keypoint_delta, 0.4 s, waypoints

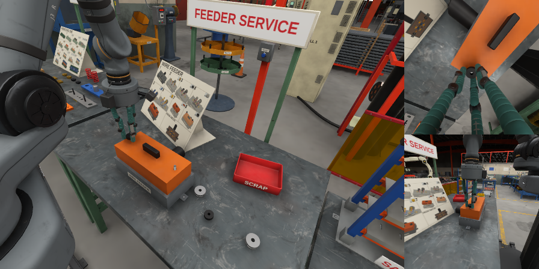R -226 426 546, 0 100 1, 64 1 -77, 27. Base. Camera 1385, 4 60 80, 100 -7 0

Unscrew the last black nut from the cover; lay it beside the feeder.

R501480505507500496492500506 B500500500
